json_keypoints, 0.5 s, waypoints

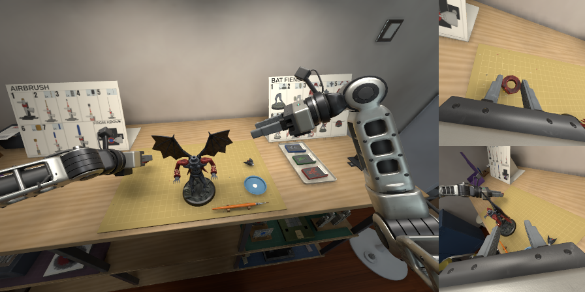R 455 -104 233, 22 81 -54, 90 -38 -21, 52. L 504 280 73, 74 -12 -66, -3 -99 14, 38. Base. Head 0 40. Camera 125 0 453, 76 0 -64, 0 -100 0
{"right": {"points": [428.7, -202.0, 298.0, 422.6, -90.7, 240.8, 487.4, -118.2, 225.7]}, "left": {"points": [415.1, 293.4, 152.3, 503.5, 250.6, 77.4, 505.2, 308.4, 69.2]}, "base": [0.0, 0.0, 0.000], "head": [0.001, 0.701]}

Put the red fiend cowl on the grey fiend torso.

{"right": {"points": [464.9, -178.5, 317.2, 475.5, -53.9, 308.8, 527.5, -81.9, 267.6]}, "left": {"points": [462.6, 272.9, 222.2, 544.4, 226.5, 146.9, 540.4, 243.2, 135.1]}}
